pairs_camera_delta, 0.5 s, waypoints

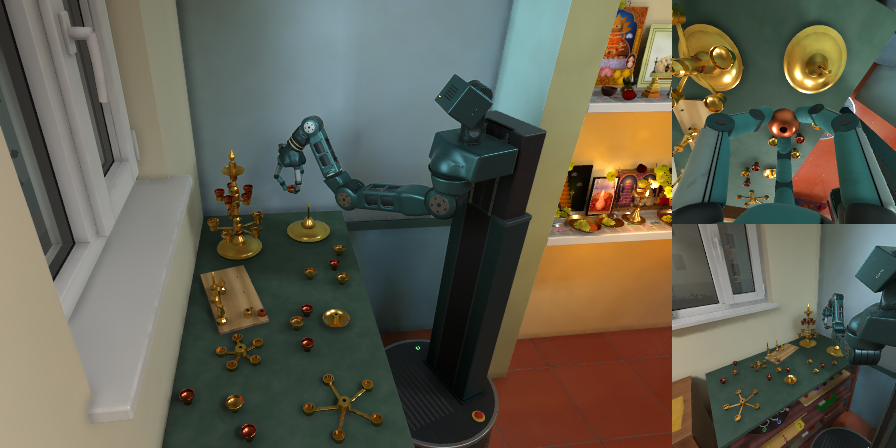R -157 -132 1729, -3 86 51, 100 4 -1, 31, tips 0 -23 152, 20 12 152, -21 12 152. Base. Camera 1019, 3 -86 -51

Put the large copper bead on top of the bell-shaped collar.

position x=+50 y=+11 z=+92 rotation rx=-0.3 ry=+8.4 rz=+5.0 grip=-15 thumb thumb_x=+0 thumb_y=+12 thumb_z=-5 index index_x=-14 index_y=-9 index_z=-7 middle middle_x=+15 middle_y=-9 middle_z=-7 | base forward=+0 left=+0 turn_left=+0.0
